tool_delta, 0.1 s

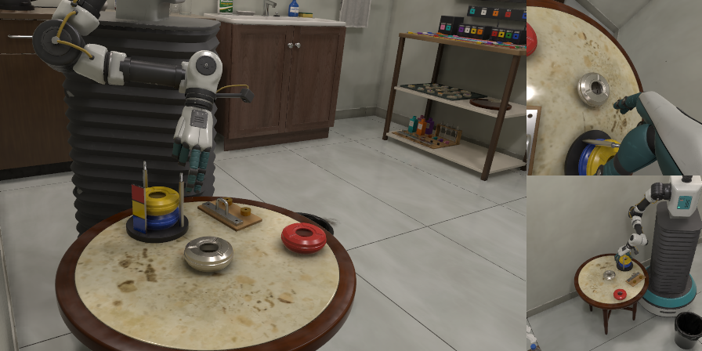R -128 379 916, -22 97 10, 16 14 -98, 96, tips 15 -12 123, 24 106 124, 6 107 125, -10 39 64, -21 39 58. Base. Camera 1030, 2 38 93, 100 -6 0

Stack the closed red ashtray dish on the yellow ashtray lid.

R557517504500500499500t500500500i500500500m500499500r500501501l500501501 B500500500
